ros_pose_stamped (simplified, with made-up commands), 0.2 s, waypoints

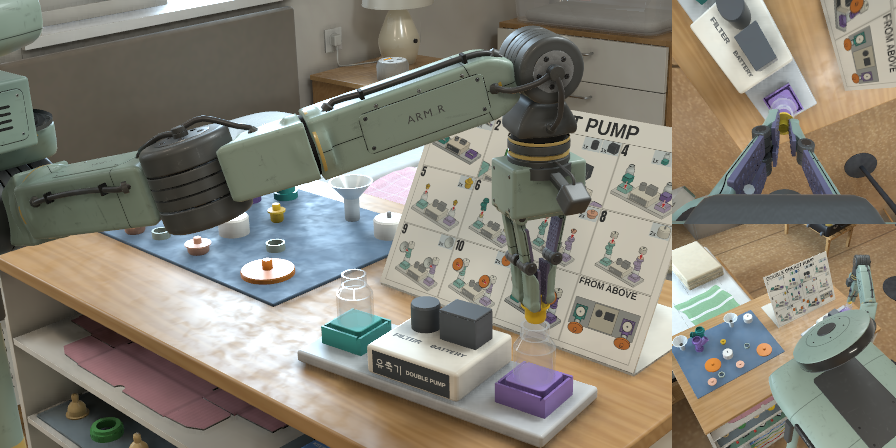R 537 -566 155, 1 0 -100, 90 -44 0, 11. Base. Camera -326 -1173 634, 64 68 -35, 71 -70 -5
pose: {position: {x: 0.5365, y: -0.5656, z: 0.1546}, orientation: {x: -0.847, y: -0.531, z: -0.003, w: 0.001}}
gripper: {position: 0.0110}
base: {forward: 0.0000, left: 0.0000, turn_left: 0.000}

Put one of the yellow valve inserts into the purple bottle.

pose: {position: {x: 0.5365, y: -0.5656, z: 0.1416}, orientation: {x: -0.847, y: -0.531, z: -0.004, w: 0.001}}
gripper: {position: 0.0001}
